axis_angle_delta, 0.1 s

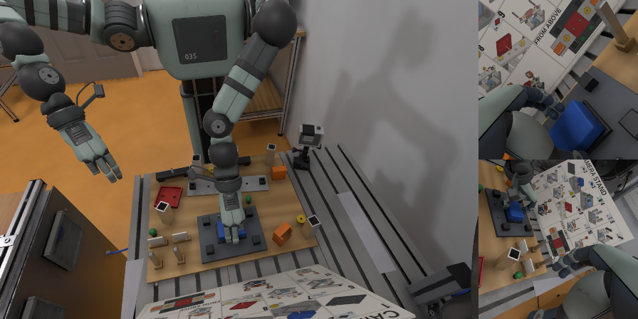R 448 -259 216, 0 0 -100, 86 51 0, 55, tips 13 6 105, 20 73 106, 5 73 105, -8 34 55. L 565 -10 52, 0 1 -100, -100 0 0, 53, tips 13 -6 104, 20 -72 105, 5 -72 105, -9 -34 55. Base. Camera 844 -40 635, -65 13 -75, 20 98 0

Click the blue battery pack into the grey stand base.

right position: 0.0 0.0 0.0; rotation: -0.11 -0.52 0.85 0.1; gripper: 5.5; thumb: 0.0 0.0 0.0; index: 0.0 0.0 0.0; middle: 0.0 0.0 0.0; ring: 0.0 0.0 0.0
left position: -0.1 0.1 0.4; rotation: -0.53 0.77 0.37 0.5; gripper: 5.3; thumb: 0.0 0.0 0.0; index: 0.0 0.0 0.0; middle: 0.0 0.0 0.0; ring: 0.0 0.0 0.0
base: 0.0 0.0 0.0
